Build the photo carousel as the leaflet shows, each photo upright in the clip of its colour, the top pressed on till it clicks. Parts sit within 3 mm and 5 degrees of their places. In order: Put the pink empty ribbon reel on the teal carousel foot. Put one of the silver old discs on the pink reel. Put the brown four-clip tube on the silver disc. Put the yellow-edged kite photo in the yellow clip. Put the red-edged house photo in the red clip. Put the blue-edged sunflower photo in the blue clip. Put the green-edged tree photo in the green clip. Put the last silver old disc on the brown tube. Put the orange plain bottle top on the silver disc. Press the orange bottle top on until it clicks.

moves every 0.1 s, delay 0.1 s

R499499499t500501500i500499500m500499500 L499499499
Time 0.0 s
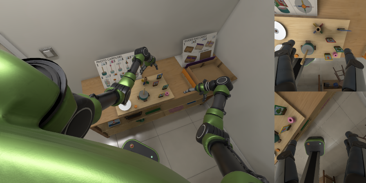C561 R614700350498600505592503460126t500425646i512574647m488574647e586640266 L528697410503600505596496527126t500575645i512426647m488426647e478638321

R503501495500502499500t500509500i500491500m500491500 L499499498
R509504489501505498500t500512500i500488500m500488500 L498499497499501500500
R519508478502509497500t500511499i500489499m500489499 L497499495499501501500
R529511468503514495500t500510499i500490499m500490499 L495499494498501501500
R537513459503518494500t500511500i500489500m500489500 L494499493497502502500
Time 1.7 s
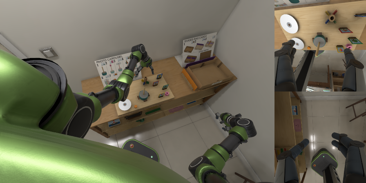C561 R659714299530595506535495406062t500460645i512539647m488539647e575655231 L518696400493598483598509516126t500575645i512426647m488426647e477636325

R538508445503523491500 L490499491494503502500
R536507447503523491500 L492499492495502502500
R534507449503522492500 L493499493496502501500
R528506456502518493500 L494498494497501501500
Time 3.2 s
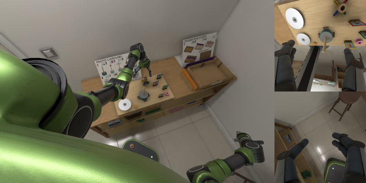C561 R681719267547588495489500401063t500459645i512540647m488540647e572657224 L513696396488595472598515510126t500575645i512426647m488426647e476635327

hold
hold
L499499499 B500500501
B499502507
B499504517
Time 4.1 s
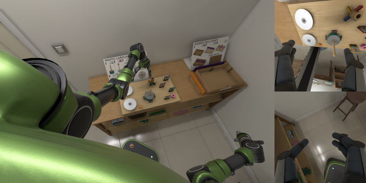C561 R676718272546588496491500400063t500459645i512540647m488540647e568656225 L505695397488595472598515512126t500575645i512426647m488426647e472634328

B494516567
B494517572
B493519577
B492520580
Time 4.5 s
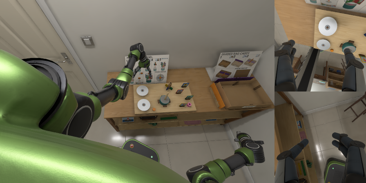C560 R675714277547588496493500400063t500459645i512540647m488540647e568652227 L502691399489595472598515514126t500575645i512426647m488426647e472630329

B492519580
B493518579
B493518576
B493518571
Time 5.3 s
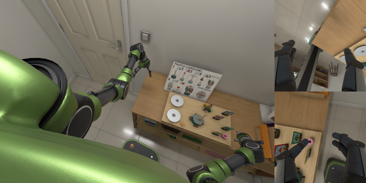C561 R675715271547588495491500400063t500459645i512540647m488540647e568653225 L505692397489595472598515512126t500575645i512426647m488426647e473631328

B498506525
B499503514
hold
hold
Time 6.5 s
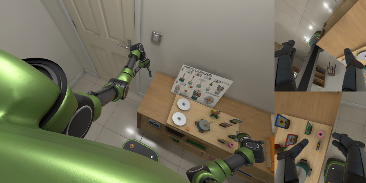C561 R684714272547588495490500401063t500459645i512540647m488540647e575653228 L515692400489595472598515511126t500575645i512426647m488426647e479631330

Re500513500 L499511499e501511502
Re499515500 L499513499e501513502
Re500517500 L499516499e501516502
Re500520500 L499519499e501518502
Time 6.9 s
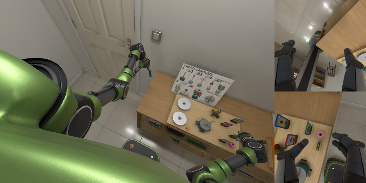C561 R676713266547588494488500401063t500459645i512540647m488540647e567655223 L509694396488595473598515509126t500575645i512426647m488426647e472633327

R499498499e500522500 L499521499e501521502
Re500524500 L499523499e501523502
Re501526501 L499524499e501524502
Re502526501 L499526499e501525502
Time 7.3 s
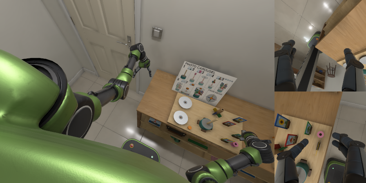C561 R679706267547588495489500401063t500459645i512540647m488540647e570655223 L511695396488595472598515510126t500575645i512426647m488426647e475633326

Re503526501 L499527499e501525502
Re503526501 L499528499e501525502
Re504526502 L499528499e501525502
Re505526502 L499528499e501525502
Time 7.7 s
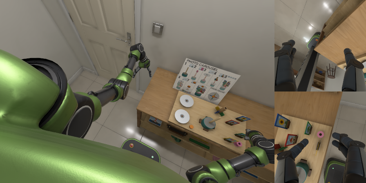C561 R676695270547588495490500401063t500459645i512540647m488540647e567652225 L508693397488595472598515511126t500575645i512426647m488426647e471630328

Re505526502 L500528499e501525502
Re506526502 L500527499e501525502
Re506526503 L500526499e501526502
R500500500e507526503 L499524499e500526501
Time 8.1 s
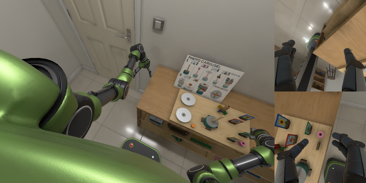C562 R676693270547588495490500401063t500459645i512540647m488540647e568659226 L508701398488595472598515510126t500575645i512426647m488426647e471637329

Re508526503 L499522499e500526501
Re508524503 L499520499e500524501
Re507520503 L499518499e500520501
R499499499e506516502 L499515499e501516502
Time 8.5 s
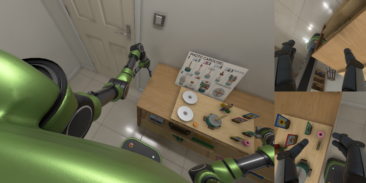C561 R678681272547588496491500400063t500459645i512540647m488540647e572656228 L508696398489595472598515511126t500575645i512426647m488426647e472635329

Re505512502 L499512499e501512502
R499500499 L499509499e501508502
L499506499e501505502
hold
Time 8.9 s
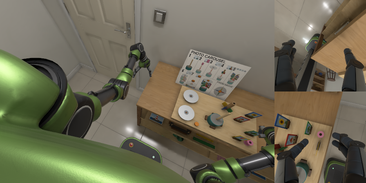C560 R677672273547588494488500401063t500459645i512540647m488540647e572652232 L510692403488595472598515509126t500575645i512426647m488426647e473631334

hold
hold
R499500499
R499504499
R500510499
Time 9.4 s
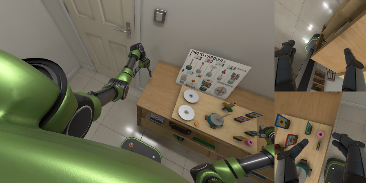C560 R677672273547588494488500401063t500459645i512540647m488540647e572652232 L510691403488595473598515509126t500575645i512426647m488426647e473631334

R500521499
R500533499
R500542499
R500545499
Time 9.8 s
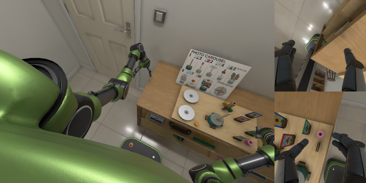C560 R678679273546588494488500401063t500459645i512540647m488540647e571652232 L510691403488595473598515509126t500575645i512426647m488426647e473631334

R500539500
R499529500
R499516500
R499508499
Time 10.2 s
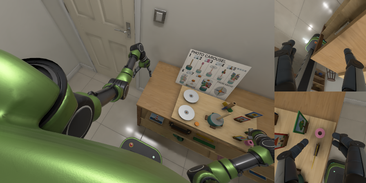C560 R678692273546588494488500401063t500459645i512540647m488540647e569653231 L510691403488595473598515509126t500575645i512426647m488426647e473631334

hold
hold
hold
R502503499500499500500t500504500i500496500m500496500
R505508499t500505500i500495500m500495500
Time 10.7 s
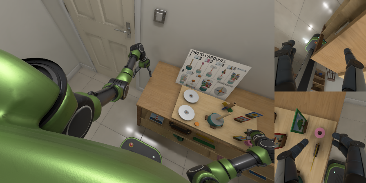C560 R678693273547588494488500401063t500459645i512540647m488540647e568653231 L510691403488595473598515509126t500575645i512426647m488426647e473631334

R508513499t500505500i500495500m500495500
R510517499t500505500i500495500m500495500
R511519498t500505500i500495500m500495500
R510520498t500505500i500495500m500495500
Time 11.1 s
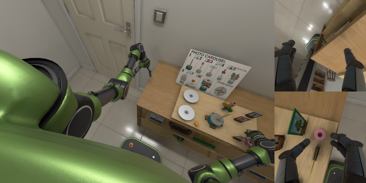C560 R680697273547588495489500401053t500465646i512534647m488534647e570652231 L510691403488595473598515509126t500575645i512426647m488426647e473631334

R509517498t500505500i500495500m500495500
R507514499t500505500i500495500m500495500
Rt500505500i500495500m500495500
Rt500505500i500495500m500495500
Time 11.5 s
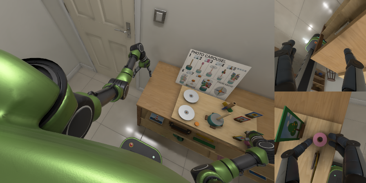C560 R683703273546588495489500401041t500471646i512529647m488529647e573652232 L510691403488595473598515509126t500575645i512426647m488426647e473631334

R500501499t500505500i500495500m500495500
Rt500505500i500495500m500495500
Rt500505500i500495500m500495500
Rt500505500i500495500m500494500
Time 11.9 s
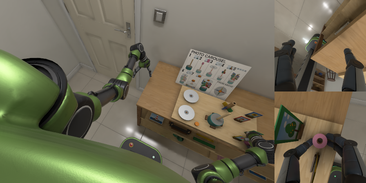C560 R684704273547588495489500401030t500477646i512523647m488524647e574652232 L510691403488595473598515509126t500575645i512426647m488426647e473631334

Rt500505500i500495500m500494500 L500500500
Rt500505500i500495500m500494500
Rt500501500i500499500m500493499
R499499500m500493499
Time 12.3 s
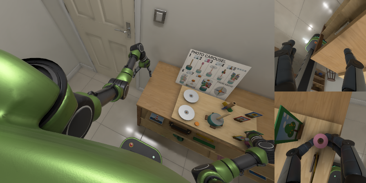C560 R684704273547588494489499401021t500482646i512519647m488521648e574652232 L510692403488595473598515509126t500575645i512426647m488426647e473631335

R499492500t500502499i500498499m500497499
R499482499t500506498i500495498m500496498 L499499499
R500467498t500509497i500492498m500496499
R500455497i500493498m500497499
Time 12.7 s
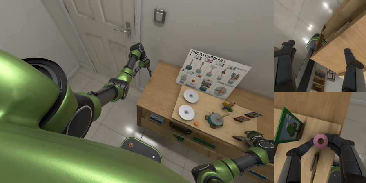C560 R684702273546588495489500401019t500482646i512518647m488518647e573652232 L510692403488595473598515509126t500575645i512426647m488426647e473631335

R498444497500500502500t500507498
R495439500500500503500
R488439507499500504500
R480442515t500507498i500492498m500496499
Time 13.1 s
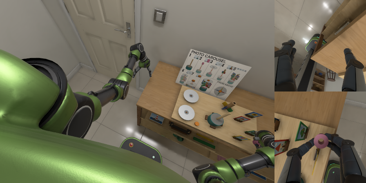C560 R684686272545589495489500401018t500483645i512518647m488518647e575651232 L510692403488595473598515509126t500575645i512426647m488426647e473631334

R471449525499500503500t500508497i500491497
R465456532500500503500t500509497m500495498
R461464537500500503500
R459470540500500503500t500508497
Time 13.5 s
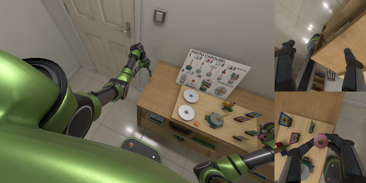C560 R676668279542590494489499401017t500483645i512518647m488518647e576651235 L510692403488595473598515509126t500575645i512426647m488426647e473631334

R457475542499500503500t500506498i500493498m500498499
R456478543
R454482544500500503500
R453486543
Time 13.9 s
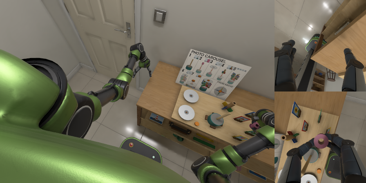C560 R662660293540592493489497401017t500483645i512518647m488518646e575651239 L510692403488595473598515509126t500575645i512426647m488426647e473631334

R453491539500500503500
R456496533m500495499
R463500523
R472503514
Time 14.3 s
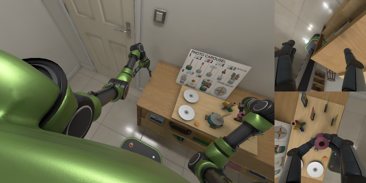C560 R647656307537593493489497401016t500484645i512516646m488519646e572651243 L510692403488595473598515509126t500575645i512426647m488426647e473631334

R483503506
R492502502
hold
hold
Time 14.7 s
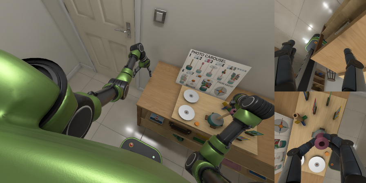C560 R640657311537593493489497401016t500484645i512516646m488519647e569651243 L510692403488595473598515509126t500575645i512426647m488426647e473631334

hold
hold
R500499499500500503500i500497499m500496499
R500499499500500505500t500504499
R500499499500500506500m500497499
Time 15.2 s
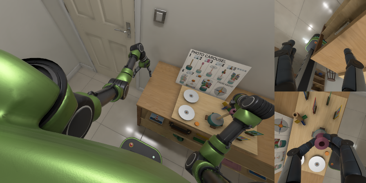C560 R640657311535593493489497401016t500484645i512516646m488519647e569651243 L510692403488595473598515509126t500575645i512426647m488426647e473631334

R500500499501500507500t500503499i500498499
R501500500501500507500
R501500500501500507500
R501500499500500507500t500503499
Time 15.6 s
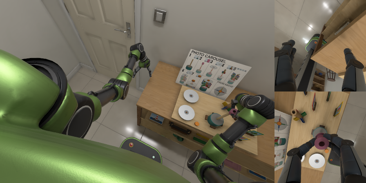C560 R640657311528596494490497401016t500484645i512516646m488519647e571650244 L510692403488595473598515509126t500575645i512426647m488426647e473631334

R500500499500500507500
R501500499500500507500
R501500500501500507500
R501500500501500507500
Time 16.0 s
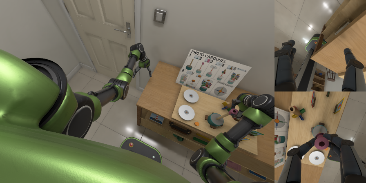C560 R641658311520598494490496401016t500484645i512516646m488519647e574649246 L510692403488595473598515509126t500575645i512426647m488426647e473631334

R500501500501500508500
R501500500500500507500
R501501499500500507500
R501504499500500506500
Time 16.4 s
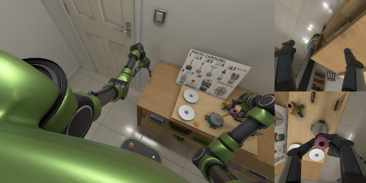C560 R641658311512599495490496401016t500484645i512516646m488519647e577648247 L510692403488595473598515509126t500575645i512426647m488426647e473631334

R500508500
R500512500
R499514499
R500517499
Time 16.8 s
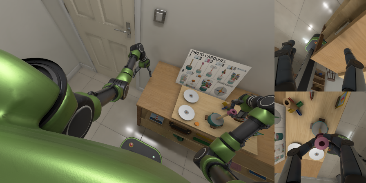C560 R641661311507600495490495401016t500484645i512516646m488519647e578648248 L510692403488595473598515509126t500575645i512426647m488426647e473631334

R500519499
R499519499500500498500
R498516499500500495500
R498513499500500492500
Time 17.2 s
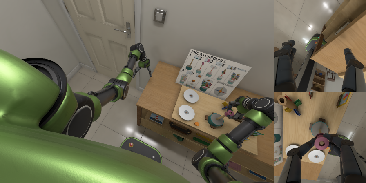C560 R641667311508600495490495401016t500484645i512516646m488519647e576649246 L510692403488595473598515509126t500575645i512426647m488426647e473631334

R498511499499500490500
R498511499499500489500
R498511499499500489500
R498512499499500490500
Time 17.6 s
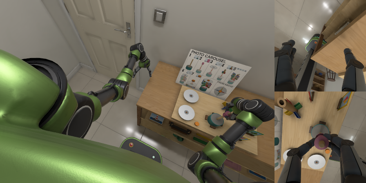C560 R641671311519598494490496401016t500484645i512516646m488518646e572651243 L510692403488595473598515509126t500575645i512426647m488426647e473631334

R498512499499500490500m500498500
R498512499499500490500
R498512499500500490500
R498516499500500493500
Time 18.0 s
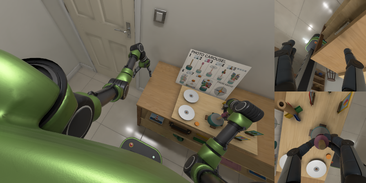C560 R641675311530595492489495401017t500484645i512517646m488518646e567652240 L510692403488595473598515509126t500575645i512426647m488426647e473631334

R498522499
R499531499500500498500
R499536499
R499533499t500504499i500496499
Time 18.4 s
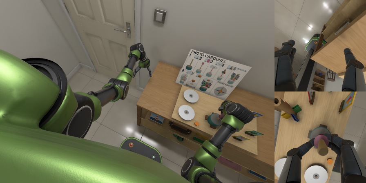C560 R641683312534594492489496401017t500483645i512517647m488518646e563653237 L510692403488595473598515509126t500575645i512426647m488426647e473631334

R499525499
R499515499
Rt500505498
Rt500504499
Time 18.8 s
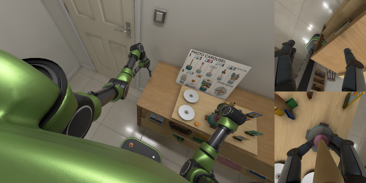C560 R640691311534594492489496401017t500483645i512517647m488518646e562653235 L510692403488595473598515509126t500575645i512426647m488426647e473631334

hold
Rt500504498
Rt500505498
R500499499t500502499i500498499m500499500
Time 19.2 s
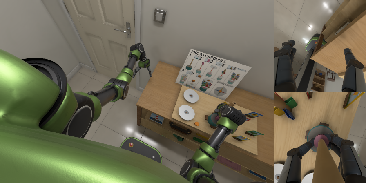C560 R640691311534594492489496401017t500483645i512517647m488518646e562653235 L510692403488595473598515509126t500575645i512426647m488426647e473631334

R499497500t500500501i500499500m500499500
R498492500t500498500i500502500m500502500
R496485500t500497500i500503500m500503500
R495479500t500496500i500504500m500505500
